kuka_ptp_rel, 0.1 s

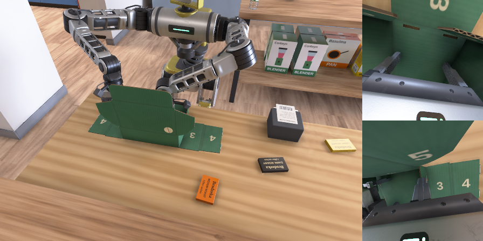R joints 104 39 -112 103 -90 58 -123, 492 -124 90, 25 20 -95, 13 -98 -17, 0. L joints 99 15 -119 93 -81 63 -11, 429 38 15, 0 0 -100, 100 8 0, 109. Torso joints 357. Base. Camera 1070 308 711, -69 -22 -68, -31 95 0

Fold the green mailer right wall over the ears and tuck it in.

R: PTP_REL {A1 0.11, A2 0.07, A3 0.00, A4 0.28, A5 -0.14, A6 0.03, A7 0.24}
L: PTP_REL {A1 1.47, A2 1.17, A3 0.53, A4 1.84, A5 0.53, A6 0.81, A7 0.30}
L: GRIP(110.0)
